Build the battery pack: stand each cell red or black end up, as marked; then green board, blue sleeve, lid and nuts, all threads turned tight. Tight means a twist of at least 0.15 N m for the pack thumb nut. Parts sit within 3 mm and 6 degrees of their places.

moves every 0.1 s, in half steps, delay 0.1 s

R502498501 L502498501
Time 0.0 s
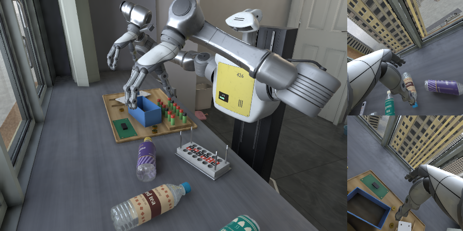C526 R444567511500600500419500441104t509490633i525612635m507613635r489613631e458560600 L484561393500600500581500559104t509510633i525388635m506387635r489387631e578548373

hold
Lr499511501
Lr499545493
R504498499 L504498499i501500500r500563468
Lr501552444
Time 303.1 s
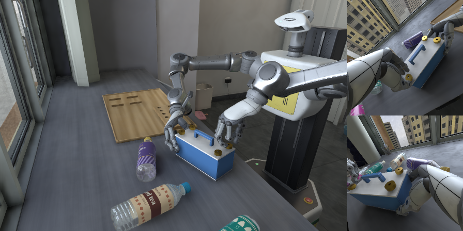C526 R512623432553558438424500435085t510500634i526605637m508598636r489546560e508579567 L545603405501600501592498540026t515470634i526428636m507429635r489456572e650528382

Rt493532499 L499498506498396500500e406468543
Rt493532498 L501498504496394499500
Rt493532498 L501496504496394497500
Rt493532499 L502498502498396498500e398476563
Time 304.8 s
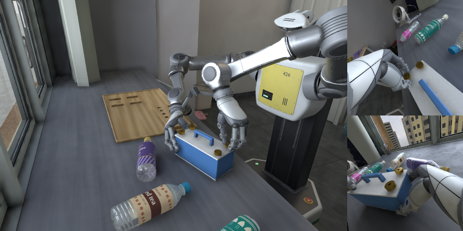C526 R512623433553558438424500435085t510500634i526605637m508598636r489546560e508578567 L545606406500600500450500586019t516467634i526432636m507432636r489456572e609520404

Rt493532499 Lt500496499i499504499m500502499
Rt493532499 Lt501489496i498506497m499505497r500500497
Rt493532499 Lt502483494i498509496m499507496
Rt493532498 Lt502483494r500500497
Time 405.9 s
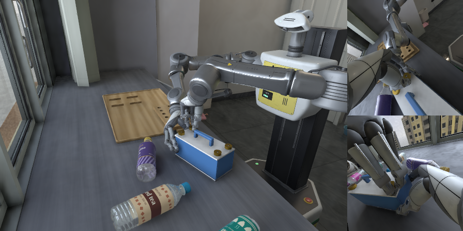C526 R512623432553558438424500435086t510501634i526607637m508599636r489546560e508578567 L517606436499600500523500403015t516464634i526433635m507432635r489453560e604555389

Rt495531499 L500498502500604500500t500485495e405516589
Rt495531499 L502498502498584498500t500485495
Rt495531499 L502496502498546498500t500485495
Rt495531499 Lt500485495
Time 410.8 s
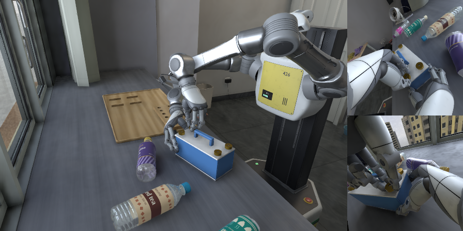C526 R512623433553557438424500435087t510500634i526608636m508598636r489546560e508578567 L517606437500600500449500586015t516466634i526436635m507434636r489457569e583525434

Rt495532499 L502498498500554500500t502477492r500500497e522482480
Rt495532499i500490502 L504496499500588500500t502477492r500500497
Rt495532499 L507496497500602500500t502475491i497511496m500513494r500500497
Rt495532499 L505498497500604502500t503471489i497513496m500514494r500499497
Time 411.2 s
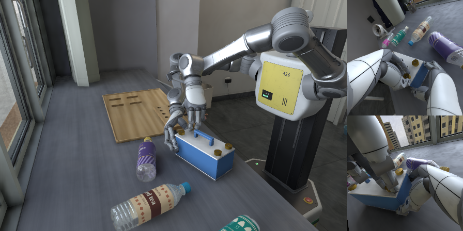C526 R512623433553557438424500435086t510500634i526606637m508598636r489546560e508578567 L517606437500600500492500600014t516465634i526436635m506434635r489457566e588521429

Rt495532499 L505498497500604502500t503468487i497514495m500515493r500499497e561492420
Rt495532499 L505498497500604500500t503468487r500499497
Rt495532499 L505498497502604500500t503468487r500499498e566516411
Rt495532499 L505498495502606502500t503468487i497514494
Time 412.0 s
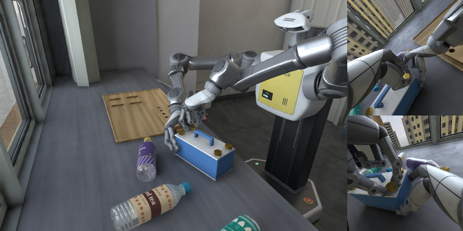C526 R512623433553557438424500435085t510500634i526605637m508598636r489546560e508578567 L517607437501600499599499513013t516465634i526436635m507434635r489453561e614524398

Rt495532499 L501498494502582502500t503470487i497515494m499516493
Rt495532499 L499498494500574502500t503470488e499542473
Rt495532499 L499498496500572500500t503470488i497516494e490594449
Rt495532499 L499498494500580500500t503470487e478624449
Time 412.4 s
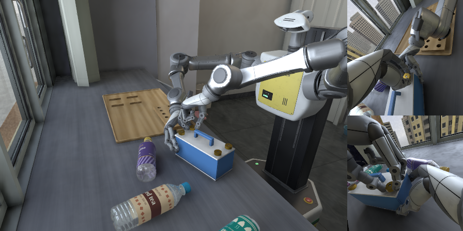C526 R512623433553557438424500435085t510501634i526605637m508598636r489546560e508578567 L517606437499600499590500456013t516464634i526436635m507434636r489453560e618527393

Rt495532499 L499498494502590500500t503470487
Rt495532499 L499498496502598498500t503470487
Rt495532499 L498498498500602498500t503470488
Rt495532499 L500498498500604498500t503471488e411556548
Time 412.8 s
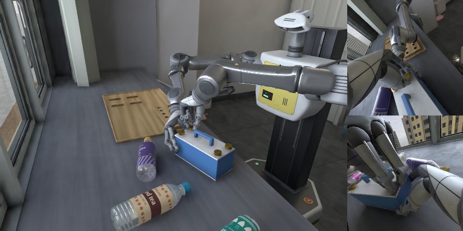C526 R512623433553558438424500435085t510500634i526605637m508598636r489546560e508578567 L517607436499600499542500409013t516464634i527435636m507433636r489453560e611549386

Rt495532499 L500498498500604498500t503471488
Rt495532499 L500498500500606498500t503471488e404532581
Rt495532499 L500498500500602498500t503471488m499517492e410512592
Rt495532499 L502498500498572498500t503471488i496517493
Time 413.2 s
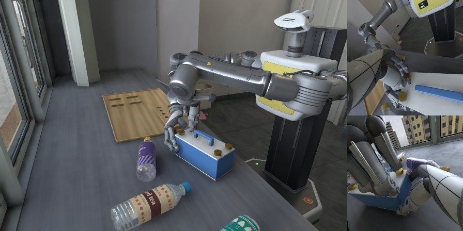C526 R512623433553557438424500435085t510500634i526605637m508598636r489546560e508578567 L517606436498600501468500405013t516463634i527435636m507433636r489453560e593559397

Rt495532499 Lt503471488
Rt495532499 L504498499498508500500t503471488
Rt495532499 Lt503471488
Rt495532499 Lt503471488
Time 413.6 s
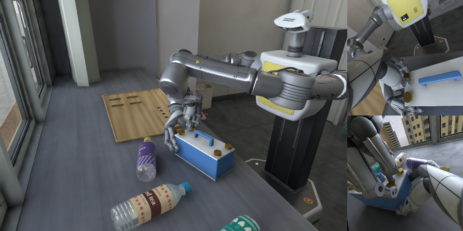C526 R512623433553557438424500435085t510500634i526605637m508598636r489546560e508578567 L517606436499600501448500415014t516464634i526434636m507433636r489453560e586559405

Rt495532499 Lt502475490i497516494m499514493
Rt495532499 L502496498t501489497i499507498m500506498
Rt495532499 L502494500t500501500i500499500m501500500
Rt495532499 L502486500m501500500
Rt495532499 L502476500500498500500t500501500m500500499
Rt495532499 L504480501500464500500i500500499m500500499
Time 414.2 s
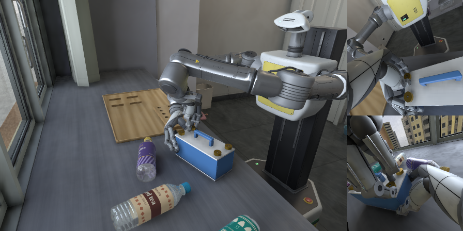C526 R512623432553557438424500435085t510500634i526605637m508598636r489546560e508579567 L517606436499600500448500415018t516466634i526431636m507431637r489453560e586558406

Rt495532499 L504492499500420500500t500502500i500498500m500498500r500501502e557486440
Rt495532499 L507498497502394500500t499505500i500496500m500496500r500502505e585478421
Rt495532499 L506496499502386500500r500501506
Rt495532499 L504498501502386500500r500501506e593454443
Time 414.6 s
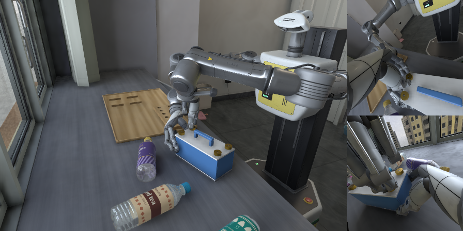C526 R512623433553557438424500435085t510500634i526605637m508598636r489546560e508578567 L517603436499600499493499400021t516467634i526430636m507430636r489455563e597554396

Rt495532499 L504498501502388502500r500501505
Rt495532499 L504498501502396502500r500501504e567420489
Rt495532499 L506498503504404503500
Rt495532499 L503502505503422505500e529412530
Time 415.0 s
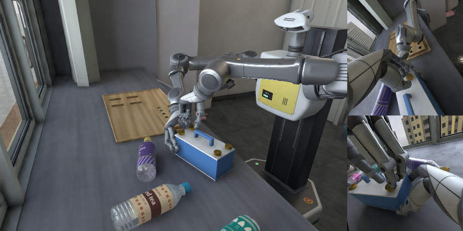C526 R512623433553557438424500435085t510500634i526605637m508598636r489546560e508578567 L517603436501600499568498426026t515470634i526429636m507428636r489456570e614540388

Rt495532499 L503512505501456504500
Rt495532499 L504520503
Rt495532499
Rt495532499 L502506498
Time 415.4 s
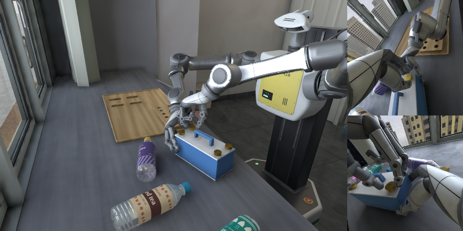C526 R512623433553557438424500435085t510500634i526605637m508598636r489546560e508579567 L517606436499600500589500455026t515470634i526429636m507428636r489456571e618528392

Rt495532499
Rt495532499
Rt495532499 L504498503
Rt495532499 L503498505
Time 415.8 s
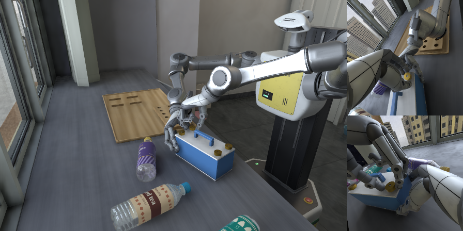C526 R512623432553557438424500435085t510500634i526605637m508598636r489546560e508578567 L517606436499600500589501455026t515470634i526429636m507428636r489456571e618529392

Rt495532499 L505496505
Rt495532499 L503498505
Rt495532499
Rt495532499
Rt495532499
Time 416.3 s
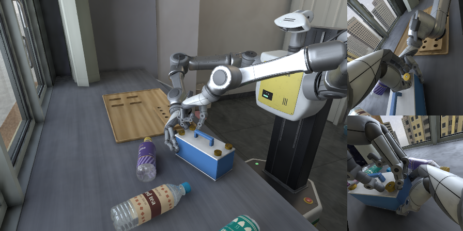C526 R512623433553557438424500435085t510500634i526605637m508598636r489546560e508578567 L517606437499600500589501455026t515470634i526429636m507428636r489456571e618529392

Rt495532499 Lt500498500i499503500m500503500
Rt495532499 Lt501495500i499506500m500506500
Rt495532499 Li500506500
Rt495532499 Lt501496500i500506500m500506500
Rt495532499 Lt500498499i500502499m500502499
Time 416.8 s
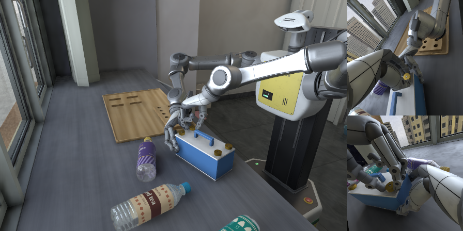C526 R512623433553557438424500435085t510500634i526605637m508598636r489546560e508578567 L517606437499600500589501455018t516467635i526434636m507433637r489456571e618529392

Rt495532499 Lt501486495i499507497m499508496r500500499
Rt495532499 L504498501t503475491i498512496m499513494r500500497
Rt495532499 Lt503470488i497515495m499515493
Rt495532499 L502498502500508500500t503471489m499515493r500500497
Rt495532499 L500498500500538500500t503471489i497515494m499516493r500500497e485560475
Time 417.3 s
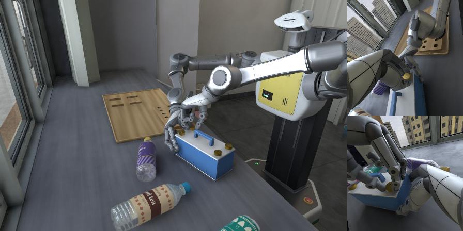C526 R512623432553557438424500435085t510500634i526605637m508598636r489546560e508578567 L517606437499600500589501455014t516465634i526435636m507433635r489456568e618529392

Rt495532499 L502498500500568500500t503471488r500500497
Rt495532499 L502498498500582500500t503470488m500514493r500500497
Rt495532499 L500498500500584498500t503471488r500499497
Rt495532499 L500498502500584498500t503471488r500499497
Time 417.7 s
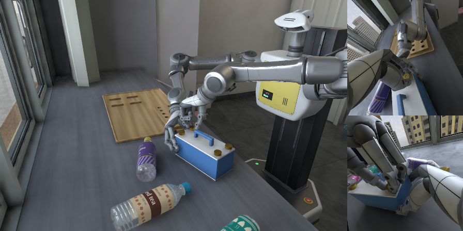C526 R512623433553557438424500435085t510500634i526605637m508598636r489546560e508578567 L518606436499600499564500423014t516465634i526434636m506435635r489456565e614543387

Rt495532499 L503496505500574500500t502472489i497518493m500511495r500499497e438548526
Rt495532499 L503496505500544500500t502472488r500499498
Rt495532499 Lt502472489
Rt495532499 Lt502471488r499499499
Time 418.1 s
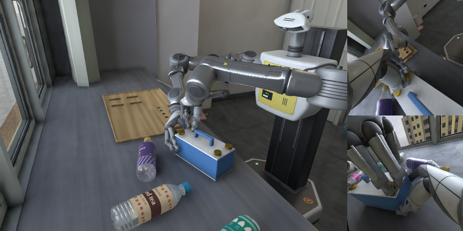C526 R512623433553557438424500435085t510500634i526605637m508598636r489546560e508578567 L517607436499600500521500402013t516465634i526434636m506437634r489455561e604553390

Rt495532499 Lt502471488
Rt495532499 L505496503498512500500t502471488
Rt495532499 L504496503498544500500t502471489
Rt495532499 L503496505498562500500t502472488
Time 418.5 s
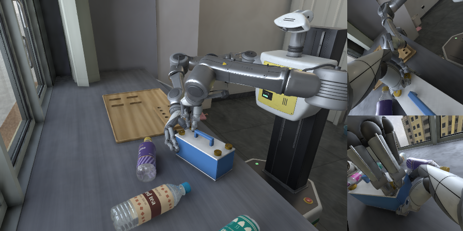C526 R512623433553557438424500435085t510500634i526605637m508598636r489546560e508579568 L517606436499600500514500401013t516464634i526433636m506437635r488454560e601555392

Rt495533499 L503498505500544498500t502472488i496520492e456514536
Rt495533499i500494501 Lt502472488m500507496
Rt495533499 Lt502472488m500505497
Rt495533499 Lt502472488
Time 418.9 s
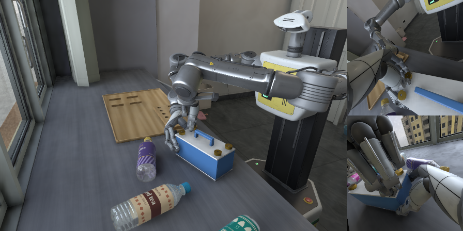C526 R512623433553557437424500436085t510500634i526604637m508598636r489546560e508579568 L516607437499600501489501401011t516464633i525433636m507440634r488454560e596556396

Rt495533499 L508496500498500500500t502472488
Rt495533499i500496501e500518498 Lt502472489m500504498
Rt495533499e502532502 Lt501472489
Rt495533499e503542505 Lt501472489
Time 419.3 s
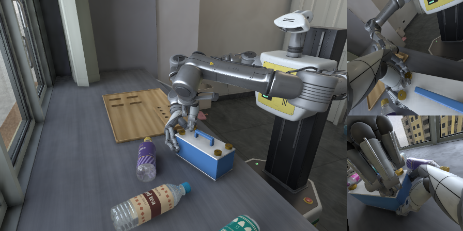C526 R512623433553557437424500435085t510500634i526604637m508598636r489546560e508583569 L516607437499600501489501401011t516464634i525433636m506440634r488454560e596556396

Rt495533499e504550499 Lt501472489i497521492
Rt496533499e506556499 Lt501472489
Rt496533499e510564500 Lt501472488
Rt496533499e511560494 Lt501472488
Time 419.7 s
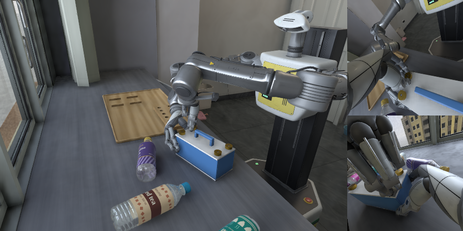C526 R512623433553557437424500436085t510500634i526604637m508597636r489546560e510596570 L517607437499600501489501401011t516464634i525433636m506440634r488454560e596556396

Rt496533499 Lt501472488
Rt496533499 Lt501472488
Rt496533499 Lt501472488
Rt496533499 Lt501472488
Rt496532499m499482498 Lt500473489i497520492m500503498
Rt497515501i500498501m500491500 Lt500487496i499510497m500502499
Rt500499500i500501500m500500501 Lt500501500i500500501m501500500
Rm500501500 Li500499500m500499500
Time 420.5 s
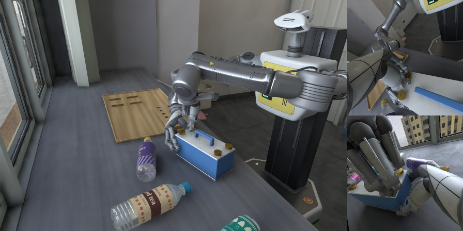C526 R512623433553557437423500436086t510499634i526605637m508598636r489546560e511600570 L517607437499600501489501401012t516464634i526433636m506440634r488454560e596556396

R500498500 L506496499
Rt500502500i500499500m500502499 Lt500500499i500499499m500498500
Rt500501501i500501500m500502500 Lt500501500m500497500
Rt500497500m500506500r500499501 Lt499505500i499495500m501492500r500501501
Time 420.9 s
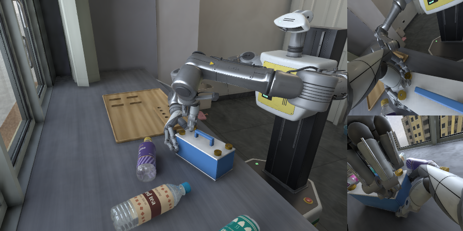C526 R512623433553558437424500435091t510495634i526605637m508599636r489546560e510600570 L517606437499600501488500401016t516466633i526430636m506439634r488454560e596556396

Rt499495500i500504499m499510500r500498505 Lt499508500i499493499m501485500r500502505
Rt499496499i500504499m499511499r500499506 Lt498510500i500491499m501481500r501501506
Ri500504499m499508499r500499506 Li501495500m500488501r501501506
Rr500499506 Lt499503500m500497501r500501506
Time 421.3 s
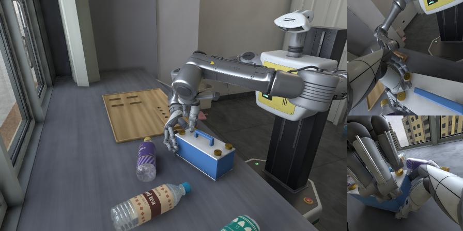C526 R512623433553558438424500435102t509491633i526609636m507609636r489545564e510599570 L517606437500600500488500401034t515474634i525423635m507424634r489455564e596556396

Rr500499505 Lr500501505
L502496502
L502494502
R502498502i499501499 L502484500
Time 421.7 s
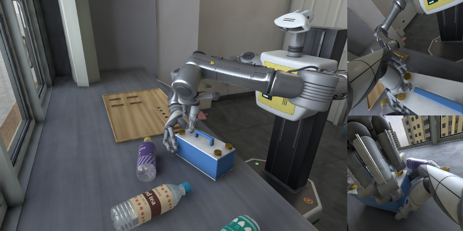C526 R512623433553558438424500435104t509489633i526611635m507613635r489544571e510599570 L517606437500600500489500401040t514477634i526421636m507421635r489456571e596556396

L502468500
R494496511 L504446501500496500500
R483492523 L504428501500488500500
R473482535i501505498 L502416500500478500500e513456505
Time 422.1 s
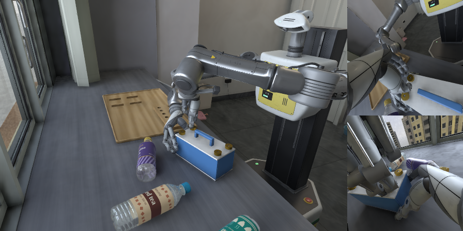C526 R511623433553558438424500435104t509489633i525608636m507613635r489544571e510599570 L517600437500600500490500401040t514477634i526421636m507421635r489456571e596553396

R464470546 L502412502498470500500e517448505
R460454549 L504414503500468500500e522452502
R460438547 L504420501500470500500
R467430542i500504499 L502436498500476500500
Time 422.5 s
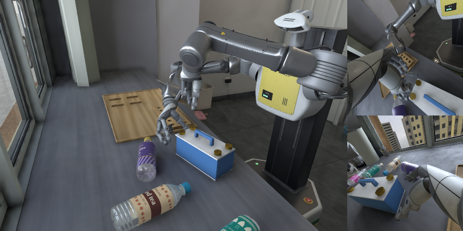C526 R503617442553557437424500435104t509489633i525608636m507613635r489544571e509589579 L517582437500600500510500400040t514477634i526421636m507421635r489456571e601542397

R472436537 L502452500500482500500
R478450528 L502472500500490502500
R484464519
R494478511
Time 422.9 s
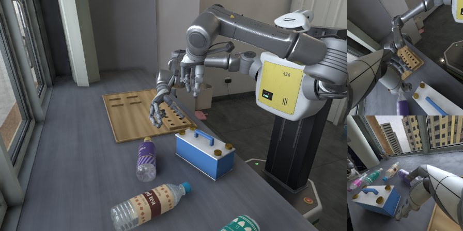C526 R497605450553557437424500435104t509489633i525612635m507613635r489544571e510575585 L517571437500600499523499403040t514477634i526421636m507421635r489456571e604537397

R499490504
L502498500
hold
hold
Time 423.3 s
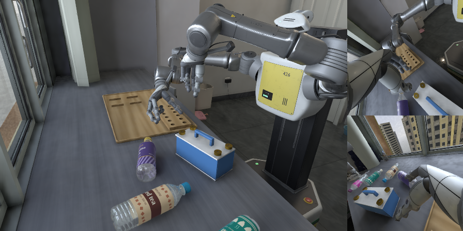C526 R495602452553558438424500435104t509489633i525612635m507613635r489544571e510573586 L517571437499600499523500403040t514477634i526421636m507421635r489456571e604537397

hold
hold
hold
hold
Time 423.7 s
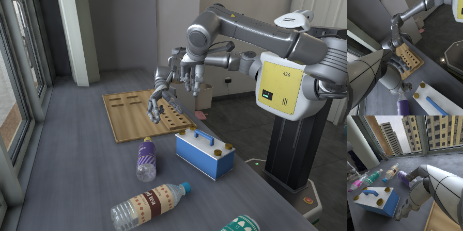C526 R495602452553558438424500435104t509489633i526612635m507613635r489544571e510573586 L517571437499600499523500403040t514477634i526421636m507421635r489456571e604537397

hold
hold
hold
hold
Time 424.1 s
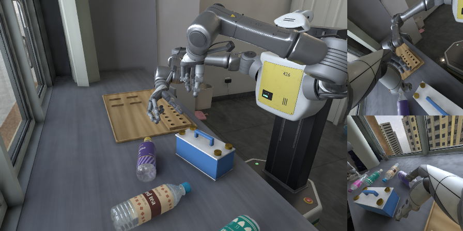C526 R495602452553558438424500435104t509489633i525612635m507613635r489544571e510573586 L517571437499600499523500403040t514477634i526421636m507421635r489456571e604537397

done
